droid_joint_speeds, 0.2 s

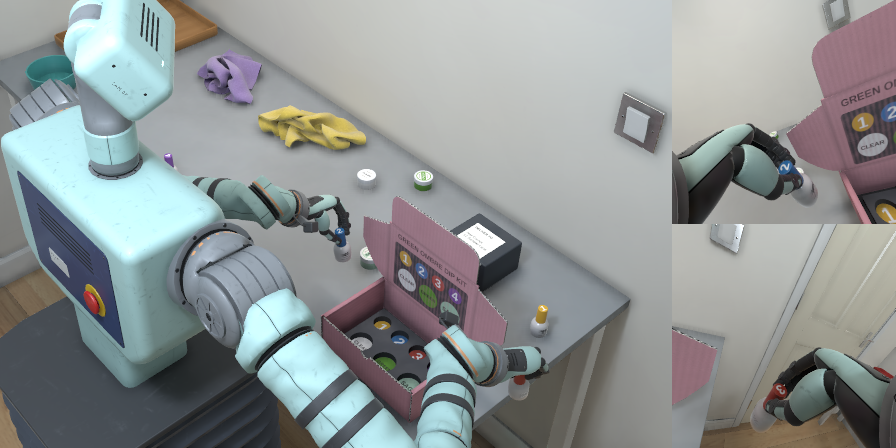R joints -2 69 -25 119 20 -62 122, 421 -395 945, 39 17 -90, 76 -62 21, 12, tips 13 25 104, 18 50 105, 4 49 105. L joints 26 24 -54 115 18 -97 119, 428 35 943, 29 -30 -91, -93 -30 -19, 11, tips 13 -27 104, 18 -50 105, 3 -51 105. Torso joints 359. Base. Camera -405 -879 2070, 50 56 -67, 74 -67 0

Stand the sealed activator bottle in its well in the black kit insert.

[0.00, 0.00, 0.00, -0.01, 0.00, 0.00, 0.00, 1.00, 0.000, 0.000, 0.000, 0.000, 0.000, 0.000, 0.000, 0.000, 0.000, 0.11, -0.55, -0.30, -0.40, -0.28, -0.10, 0.15, 1.00, 0.000, 0.000, 0.000, 0.000, 0.000, 0.000, 0.000, 0.000, 0.000, 0.001, 0.000, 0.000, 0.00]
